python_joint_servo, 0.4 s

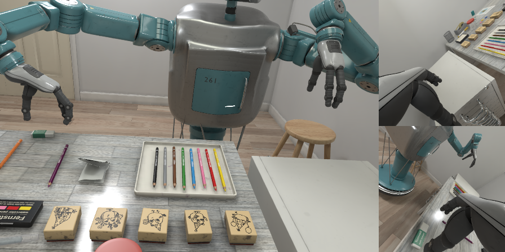R joints -35 111 42 61 145 -91 -105, 516 -500 62, 1 1 -100, 2 100 1, 84, tips 15 -3 124, 21 96 127, 4 96 125. L joints 97 45 -43 132 67 -116 67, 510 200 167, 0 0 -100, -100 0 0, 96, tips 15 12 123, 21 -106 124, 4 -106 125. Torso joints 91. Camera 1203 -201 380, -90 9 -42, 5 99 9
right.servo_j([-0.614, 1.945, 0.728, 1.072, 2.526, -1.582, -1.837])
right.gripper.move(0.084)
right.move_thumb(0.015, -0.003, 0.124)
right.move_index(0.021, 0.096, 0.127)
right.move_middle(0.004, 0.096, 0.125)
left.servo_j([1.686, 0.785, -0.744, 2.305, 1.168, -2.019, 1.169])
left.gripper.move(0.096)
left.move_thumb(0.015, 0.012, 0.123)
left.move_index(0.021, -0.106, 0.124)
left.move_middle(0.004, -0.106, 0.125)
torso.move(0.091)

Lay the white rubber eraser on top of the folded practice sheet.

right.servo_j([-0.674, 1.983, 0.730, 0.974, 2.522, -1.686, -2.008])
right.gripper.move(0.071)
right.move_thumb(0.015, 0.009, 0.125)
right.move_index(0.021, 0.097, 0.127)
right.move_middle(0.004, 0.092, 0.125)
